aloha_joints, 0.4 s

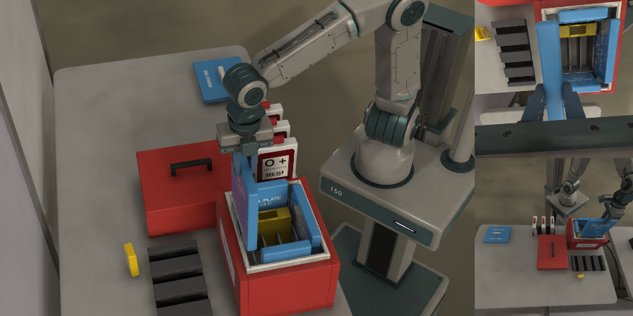R joints -9 8 -33 104 5 69 -76, 456 -154 394, 1 0 -100, -77 64 -1, 24. Torso joints 525. Base. Camera 1238 435 1391, -56 -44 -70, -61 79 -1
[-0.153, 0.139, -0.582, 1.821, 0.085, 1.198, -1.332, 0.22, 0.525, 0.000, 0.000, 0.000]

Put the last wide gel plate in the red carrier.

[-0.131, 0.193, -0.567, 1.926, 0.121, 1.051, -1.364, 0.00, 0.525, 0.000, 0.000, 0.000]
